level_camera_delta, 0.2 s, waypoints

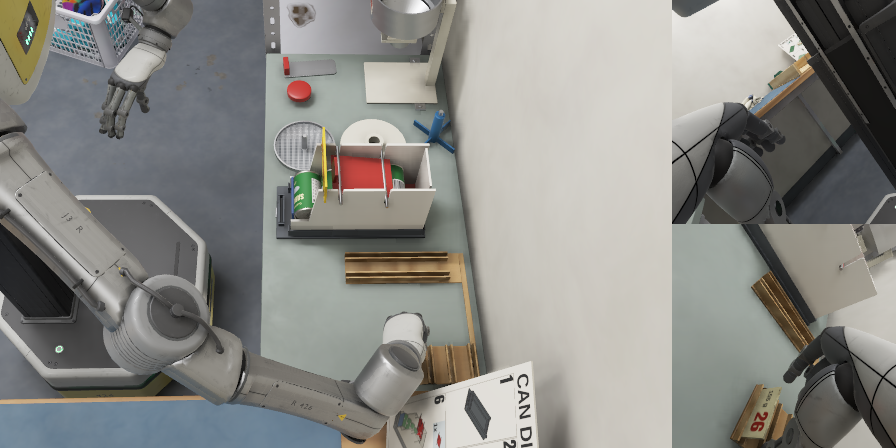R 189 1133 378, 38 92 -4, 2 4 100, 46, tips 12 9 134, 16 93 135, 7 47 80, -11 43 71. L -363 1099 848, -17 89 -41, 33 45 83, 104, tips 9 10 133, 25 -112 135, 7 -113 135, -11 -113 131. Base. Camera 1188, 4 87 49, 100 -5 0

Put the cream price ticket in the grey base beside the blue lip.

R500507500500499501499t500500500i500500500m500500500r500500500 L500500501m500500500r500500500 B499500500
